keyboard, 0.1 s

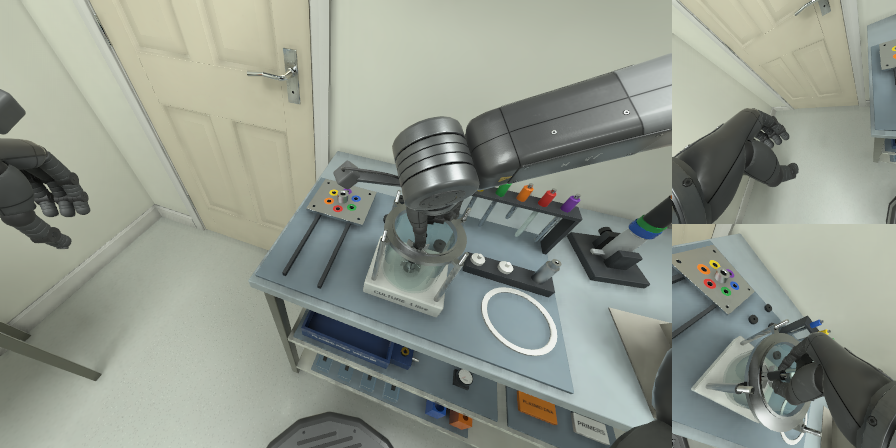R 160 351 296, 19 97 -12, 35 5 94, 6, tips 16 32 124, 16 60 126, 6 45 63, -10 43 56, -22 42 51. L -320 245 218, 0 100 0, 30 0 -95, 39, tips 15 -20 125, 21 -74 126, 4 -74 125, -12 -75 122, -27 -77 109. Base. Head -13 41. Camera 1302, 2 74 67, 100 -3 0

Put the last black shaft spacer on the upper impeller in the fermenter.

R> z3 thumb -1 -1 0 index -1 2 0
